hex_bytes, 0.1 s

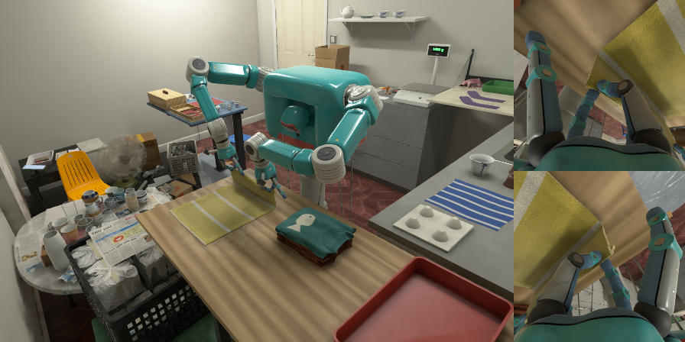R -157 667 1314, 19 97 15, 76 -24 61, 0, tips 0 -4 123, 75 0 121, 0 9 123, -75 0 122. L 7 668 1114, 19 97 15, -76 24 -61, 0, tips 0 5 122, 82 0 119, 0 -8 122, -76 0 122. Base. Camera 760, -3 46 89, 100 7 0

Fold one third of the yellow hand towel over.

7FE7937DD7C38007FFFFF8008008008008008008008008008008008007FD86D7DF843800801FFF800800800800800800800800800800800800800800800
